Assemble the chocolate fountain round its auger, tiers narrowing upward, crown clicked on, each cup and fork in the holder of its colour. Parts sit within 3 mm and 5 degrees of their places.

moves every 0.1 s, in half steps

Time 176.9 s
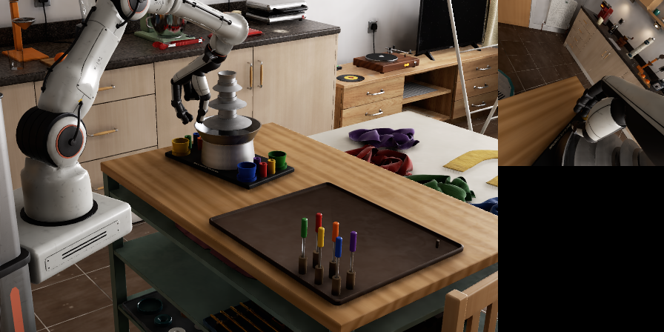C521 R463658751508600500411507546020t522546676i534587678m509587677r486557594l469556584e429559666

R553496404501520501500
R553496404503520500500
R553496404503520500500
R553496404503520500500
R553498404503522500500
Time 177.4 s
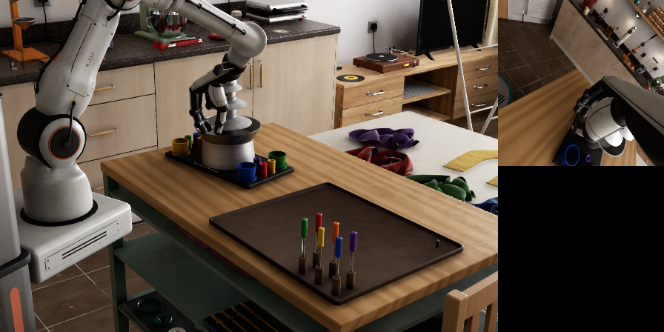C521 R477657725507600503422504563020t522546676i534587678m509587677r486557594l469556585e428549649

R552498406503522500500
R552496406501522499500
R550496407501520499500
R552496406501520499500
R553496404501522499500
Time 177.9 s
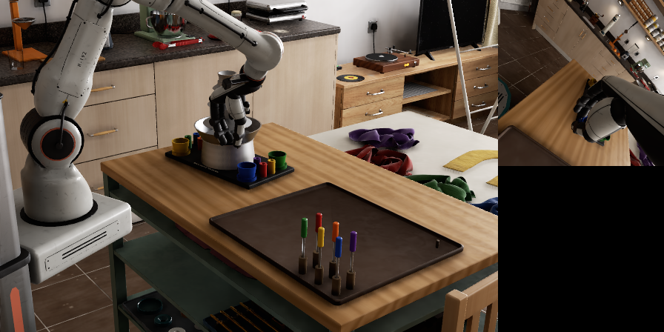C521 R492656700508599506437501577020t522546676i534587678m509587677r486557594l469556585e427545637

R553498404501522499500
R552498406503522497500
R552496406503522497500
R553496404503522497500
R553498407501522499500
